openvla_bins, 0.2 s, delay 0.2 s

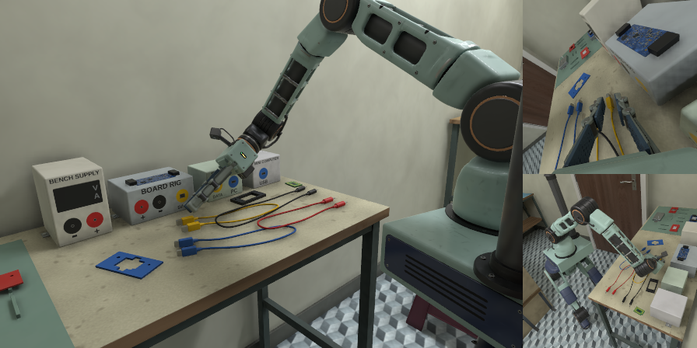R -156 67 849, -61 70 -36, -41 11 90, 24. Camera 340, -4 -96 -28

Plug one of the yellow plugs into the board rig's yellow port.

127 128 128 128 127 128 34
